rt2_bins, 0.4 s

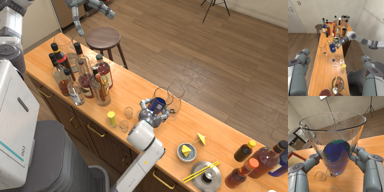R 579 103 201, 42 80 -44, 76 -57 -32, 64, tips 0 -42 145, 12 40 146, -12 39 146. L 372 300 508, 54 -63 -57, -76 -65 0, 126, tips 0 75 145, 12 -74 147, -12 -74 147. Camera 447 -412 970, 9 60 -80, 99 -15 0

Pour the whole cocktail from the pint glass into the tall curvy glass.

0 128 135 132 131 135 131 156 128 128 128 128 128 128 128 128 128 128 128 128 128 128 128 0 128 128 128 128 128 128 128 128 128
